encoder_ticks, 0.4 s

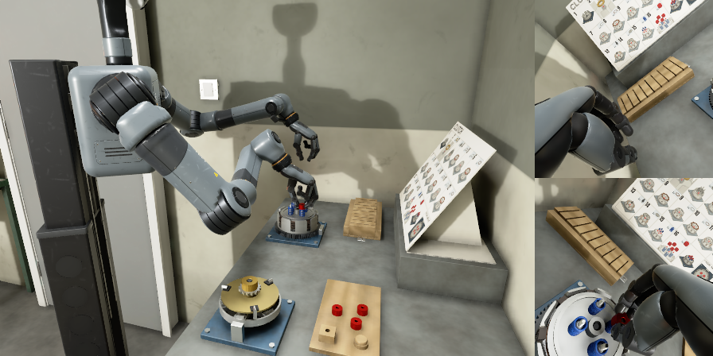R joints 36 15 -60 99 1 -99 86, 533 23 116, 0 0 -100, 94 -34 0, 12, tips 17 33 123, 25 61 124, 6 62 124, -14 43 56. L joints 29 54 -23 104 60 -68 4, 625 255 204, 0 1 -100, -86 51 0, 13, tips 17 -32 124, 25 -62 124, 6 -61 124, -13 -40 66. Torso joints 715. Base. Camera 194 -963 524, 22 93 -30, 97 -23 -1
2456,2220,1371,3172,2061,917,3026,12,17,33,123,25,61,124,6,62,124,-14,43,56,2380,2665,1784,3232,2730,1275,2094,13,17,-32,124,25,-62,124,6,-61,124,-13,-40,66,715,0,0,2048

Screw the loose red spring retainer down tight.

2456,2220,1373,3174,2061,913,3027,17,17,29,123,25,64,124,6,65,124,-13,42,57,2380,2665,1784,3232,2729,1275,2095,13,17,-32,124,25,-62,124,6,-61,124,-13,-40,66,715,0,0,2048
